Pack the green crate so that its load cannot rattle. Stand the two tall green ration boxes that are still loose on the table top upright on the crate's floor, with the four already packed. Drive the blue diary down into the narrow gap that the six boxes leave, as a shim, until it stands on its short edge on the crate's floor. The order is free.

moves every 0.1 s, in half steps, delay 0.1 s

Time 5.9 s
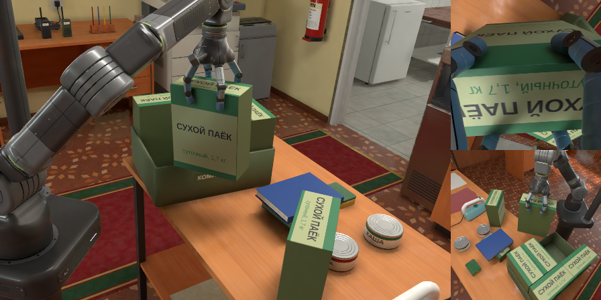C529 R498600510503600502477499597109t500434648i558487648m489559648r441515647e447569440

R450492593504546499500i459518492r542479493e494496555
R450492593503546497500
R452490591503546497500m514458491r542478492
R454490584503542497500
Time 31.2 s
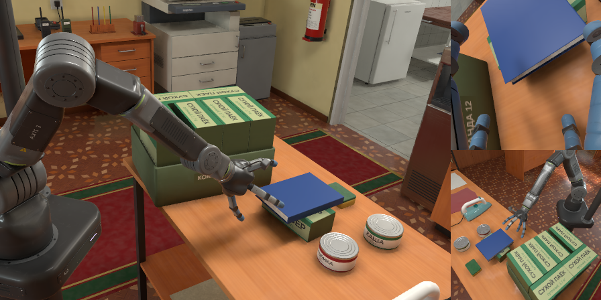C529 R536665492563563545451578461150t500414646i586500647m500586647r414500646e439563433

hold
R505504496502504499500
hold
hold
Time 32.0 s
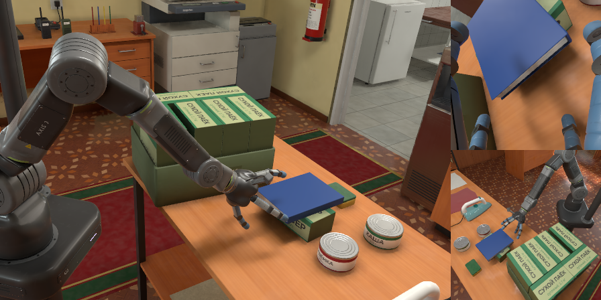C529 R539668490567561542448579468150t500414646i586500647m500586647r414500646e440564436

R540534529e539528546
R541536526
R535532523
R526522515
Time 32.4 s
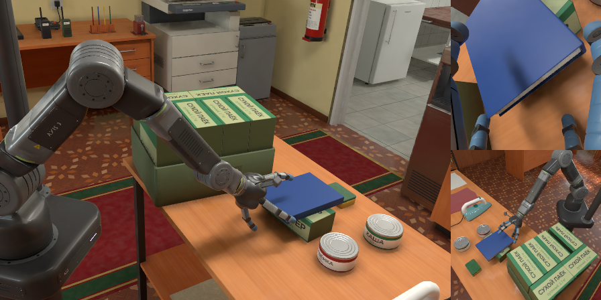C529 R546674495567561542448579467150t500414646i586500647m500586647r414500646e447568442

R512512508
hold
Ri497500501r503500501
Rr504500502
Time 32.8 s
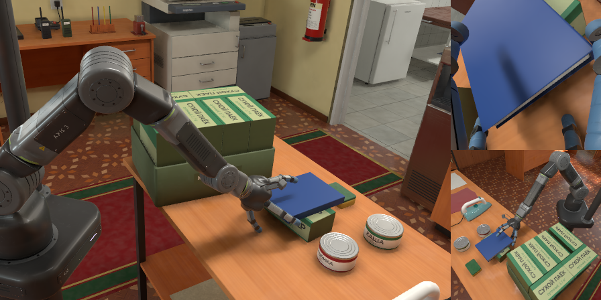C529 R549676497567562542448579467150t500414646i587500646m500586647r412500645e450571444

hold
R501502502500500497500t500507500i498500501m500494500
R500502500503500495500t500512500m500489500r503500501
R500502500505500490500t500512500m500489500
R500502500507500489500t500509500m500489499
R500502500507500489500t500506500m500489500
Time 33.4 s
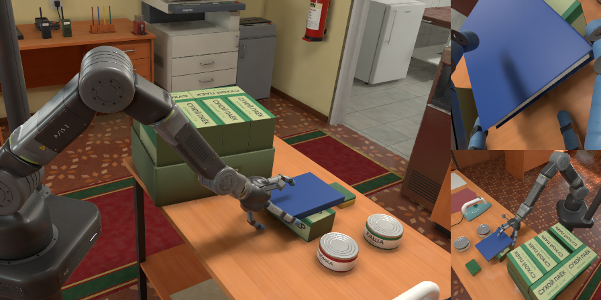C529 R549676497569558544451582469129t500428646i588500646m500573647r412499645e450571445

R500502500507500489500t500504500m500489500
R500502500507500489500t500503500m500488500
R500502500507500489500t500503500m500488500
R500502500508500488500t500503500m500488500
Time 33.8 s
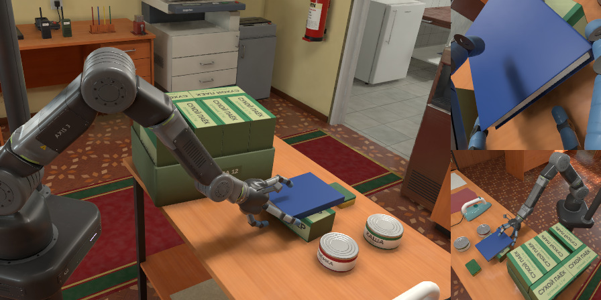C529 R549676497572552546456586472109t500433646i588500646m500559647r412499645e451572446

R502502499508500488500t500503500m500488500
R502502499508500488500t500503500m500488500
R502502499507500489500t500503500m500488500
R500500500507500489500t500503500m500488500
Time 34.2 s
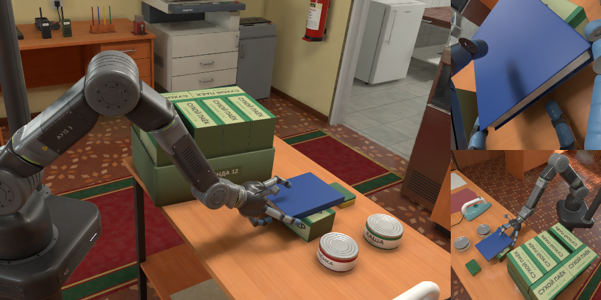C529 R549676497575545548461589476094t500436646i587500646m500546647r412499645e452573446

R500500500507500489500t500503500m500488500
R500502500508500488500t500503500m500488500
R500502500508500488500t500503500m500487500
R500502500507500489500t500503500m500487500
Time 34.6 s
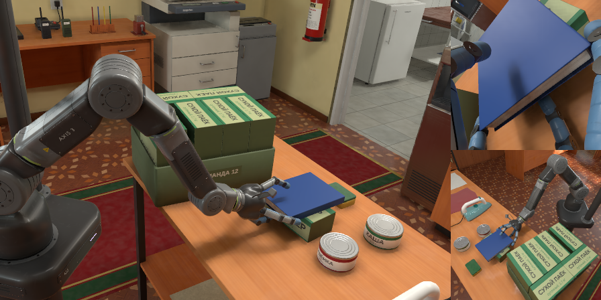C529 R549676497578539549467592479076t500440646i587500646m500532647r413500646e454575446

R500500500507500489500t500504500m500487500
R500502500507500489500t500504500m500494499
R500502500508500488500t500504500m500495499
R500502500508500488500t500504500
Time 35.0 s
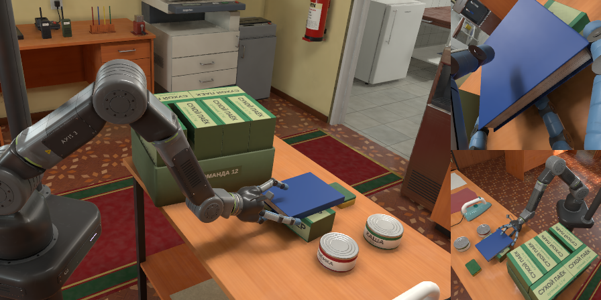C529 R549676497580532551473595483059t500445646i586500646m500520647r413500646e456577445

R500502500507500489500t500504500m500498500e515518487
R500502500507500489500t500506500e516520479
R500500500507500489500t500511500e517522470
R500504500507500489500t500512500e521530453
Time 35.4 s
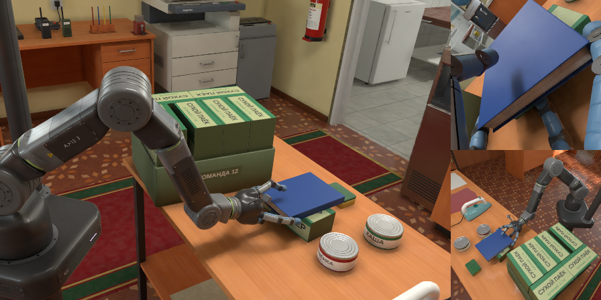C529 R549676497582524552480597487051t500451646i586500647m500518646r414500646e459580444

R498504501507498489500t500512500e523542425
R500504500507498489500t500512500e523554401
R500500500508500488500t500512500e520562394
R502498499508500488500t500512500e515566400
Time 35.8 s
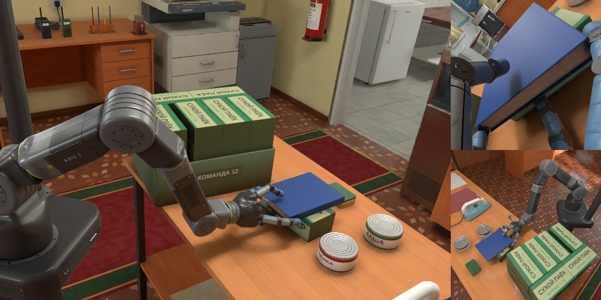C529 R549677497583516553486599491034t500468647i586500647m500518646r414500646e463589429

R502498499508500488500t500512500e511570409
R502498499508500488500t500502500i497500501m500498499r504500501e506570418
R500500500508498488500t500502498i489500502m500493497r511500502e504570428
R500500500508498491500t500504500i495500500m500500501r505500500e501558446
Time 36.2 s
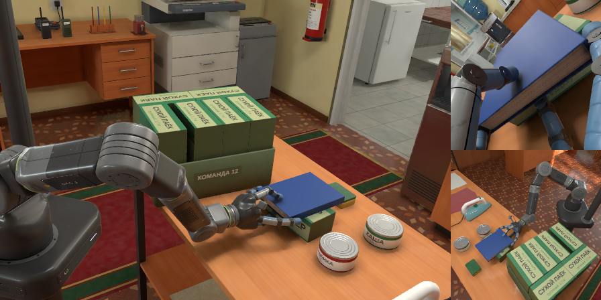C529 R549676497584508553493600495024t500476646i582500648m500517646r418500647e464601415

Rt500504500i493500499m500501501r507500499e501536467
Rt500503501i505500499r497500499
Rt500501499i499500500m500496498r502500501
Rt500503498i493500502m500490496r508500503
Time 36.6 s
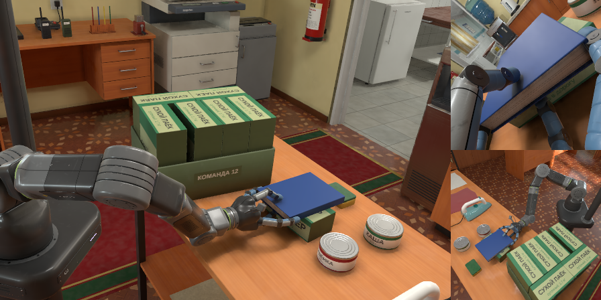C529 R549676497584505554496600497022t500480647i581500647m500518647r420500647e464605411

Rt500506496i485500503m500486493r515500503
Rt500510495i481500503m500482490r520500503
Rt500519489i464501502m500471480r537501502
R500496500t500527482i446501498m500461468r555501497
R500474500i446501497m500460468r555501497e489496478
R499448498i446500497e476494457
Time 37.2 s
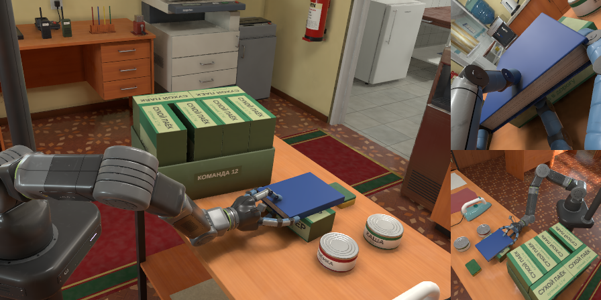C529 R550676497584505554496600497017t500482645i576500648m500515646r424500647e465605411

R499414498501498507500t500526483r555500497e459470446
R499388496505492515500i446501497e443436452
R498360494509482529500m500461469
R495346494512474545500e406388464
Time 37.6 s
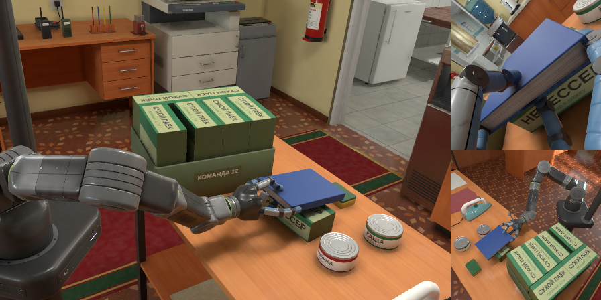C529 R549665497583508555491600498017t500482645i576500648m500515645r424500647e459601404

R490348495512472551500e408410463
R489362496510476552500e429464448
R489372493509480548500
R486358496506484547500
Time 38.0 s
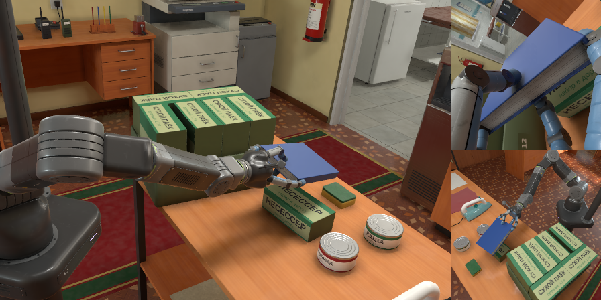C529 R548641497569526567465594500017t500482645i576500647m500515645r424500647e444585398

R477340498505486549500
R465326509502490548500t500526484m499462470r554501497
R455324518499494548500
R445326528496498548500e507450552
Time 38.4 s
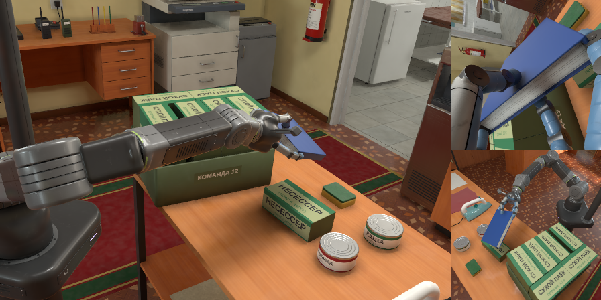C529 R544617496554542573440580498017t500482645i576500647m500515645r424500647e441590390

R438332535493502551500e516450565
R420346548492510555500e512442579
R401364556488518557500e504430594
R378390570484528561500e494428600
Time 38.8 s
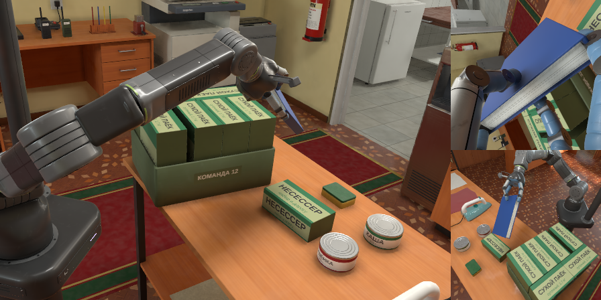C529 R534590501540559570419559497017t500482645i576500647m500515645r424500647e442581400

R364416577481536561500e485430602
R353452584480544559500e480438593
R349482585480548557500e474446583
R353508581482548550500e482462568
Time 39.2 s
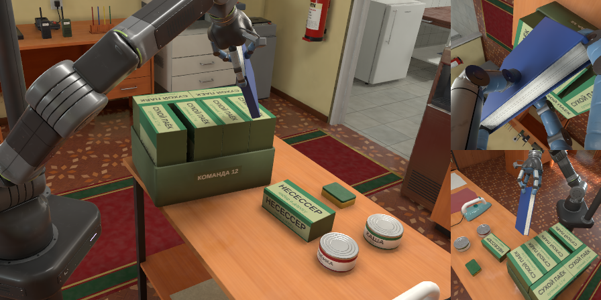C529 R512575512528578556404527509017t500482645i576500647m500515645r424500647e440569417

R365520573484546543500e480470559
R390522560486538533500t500525484i447501498m499462471r553502497e482476547
R417518545490530525500e490484538
R453510525495518515500
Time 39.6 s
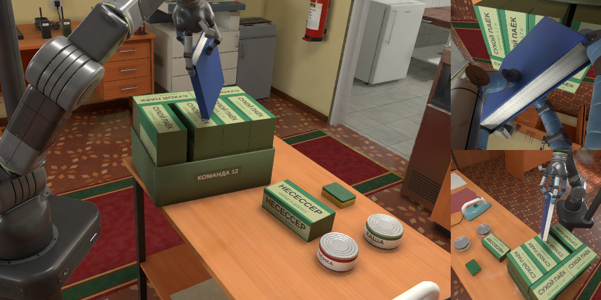C529 R487578526518590540407503536017t500482645i576500648m500515645r424500647e436562429

R478504511
hold
hold
hold
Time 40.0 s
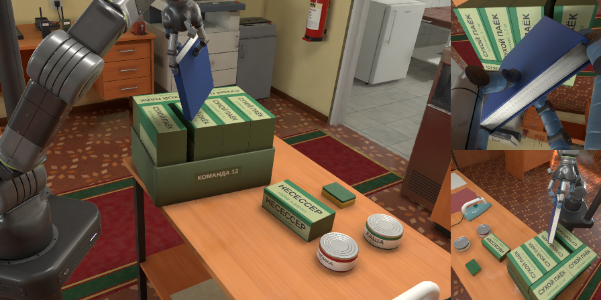C529 R483579528516591537409499541017t500482645i576500648m500515645r424500647e436562430

R496506501
R494516502502502499500i447502498m499463472r552501497
R494520502
R498518501
R500514500
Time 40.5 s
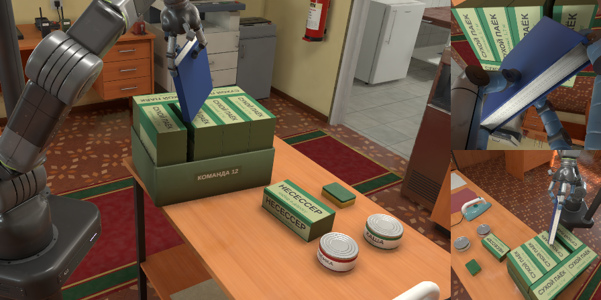C529 R482582528516591537409499542017t500482645i576500648m500515645r424500647e436562429

R500512500
R500508500
hold
hold
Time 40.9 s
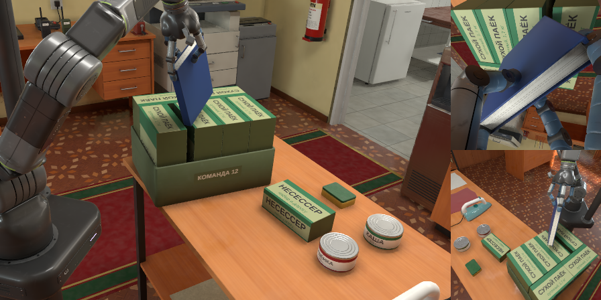C529 R482584528516591538409499542017t500482645i576500648m500515645r424500647e436562428

R502500499500492500500
R502500499500482500500
R504500499500472497500
R506500498500464497500
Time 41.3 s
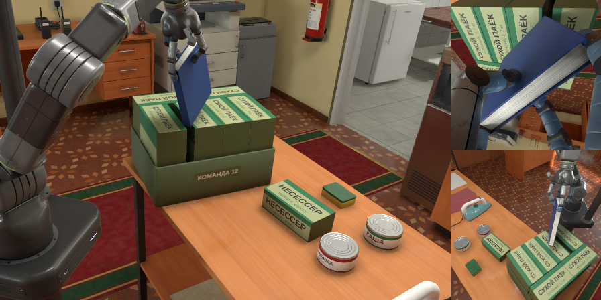C529 R482584528514591538407499537017t500482645i576500648m500515645r424500647e437563428

R506500498502462499500
R506502498502460499500t500524485i448502498m499463473r551503498
R506502498502460499500
R506502500502458499500
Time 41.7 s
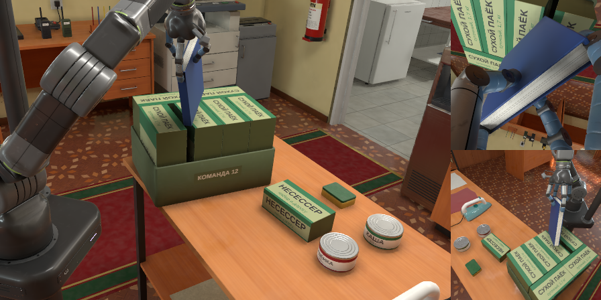C529 R483584527505591541401500513017t500482645i576501648m500515645r424499647e444567428

R507502499500458500500
R506502500500460500500i448500498r551504498
R506502500502460499500
R506504500502462499500
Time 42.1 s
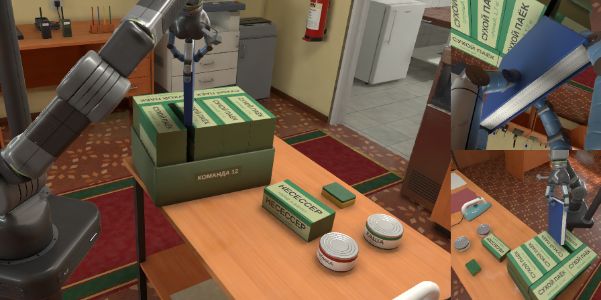C529 R483583527497591541400500493017t500482645i576501648m500515646r424499647e448570431

R506504500502464499500
R504504502502466499500i449499498r551505497
R503504500502468499500
R501504502502468499500
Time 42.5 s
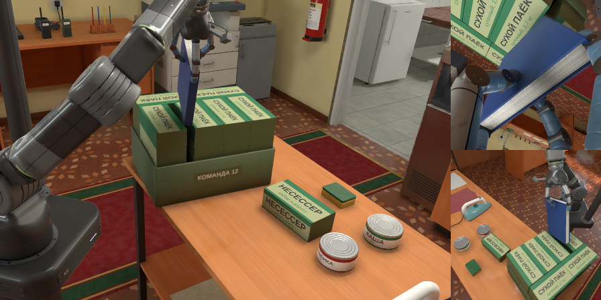C529 R484584527488591539405500470017t500482645i576500648m500515646r424500647e452574435

R501504502502470499500
R503504500502474499500
R503510500502486499500i449503498m499463474r550503498
R503518503500496500500
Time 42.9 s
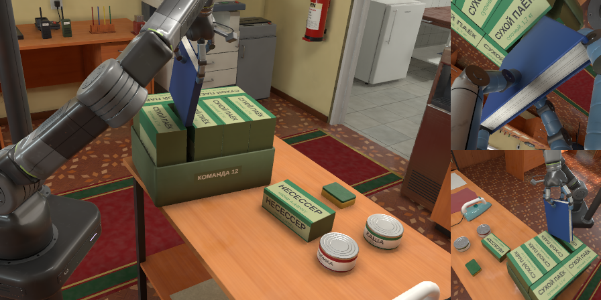C529 R484584527483591537410501457017t500482645i576499647m500515646r424501647e454576437

R499528508497504500500
R497538515493506498500
R489554528486506493500
R484564537481502490500
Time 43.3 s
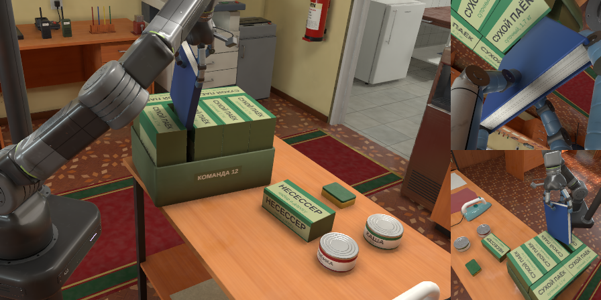C529 R484588529484592535409500458017t500482645i576501648m500515646r424500647e455576437

R481566540478500490500
R485558534481500490500
R490542522486500493500
Rt500523486
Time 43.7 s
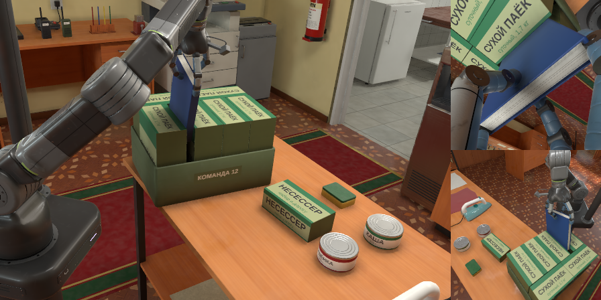C529 R481598534489596526409500459017t500482645i576500648m500515646r424500647e455576442

hold
hold
hold
hold
R497520508489500493500
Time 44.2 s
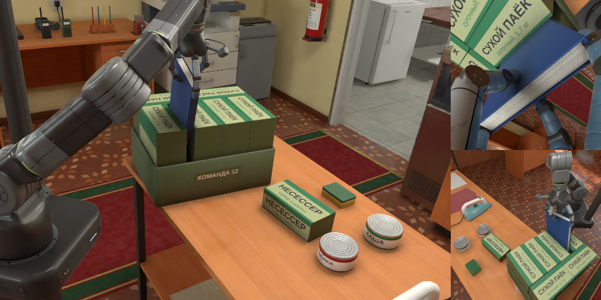C529 R481600535489596524409500459017t500482645i576500648m500515646r424500647e455576443

R492536518482500492500
R487554527477500488500
R487562527474500488500
R487566527474500488500e502508551
